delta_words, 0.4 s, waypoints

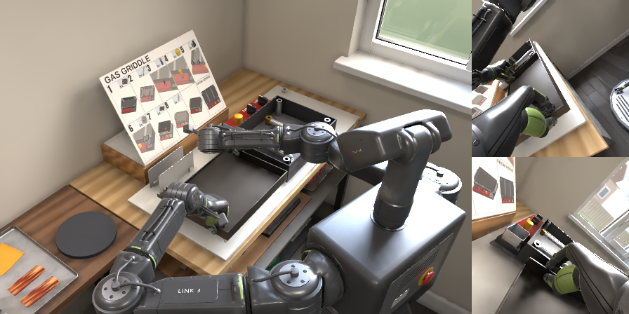R 27 957 1172, 19 95 25, 55 -32 77, 0, tips 15 41 123, 22 53 125, 6 53 124, -10 43 56, -22 41 51. L -34 964 850, -1 100 1, -59 0 -81, 0, tips 15 -41 123, 24 -53 125, 5 -53 124, -10 -43 56, -22 -42 51. Base. Camera 1929, 1 64 77, 100 -2 0

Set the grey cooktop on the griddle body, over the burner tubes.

R right 1 up 7 tipaway 0t507540474i497480490m498482489r500500500l501499501 L up 8 near 1 tipaway 0t506462476i495522488m500517490r500500500l500500500 B500500500
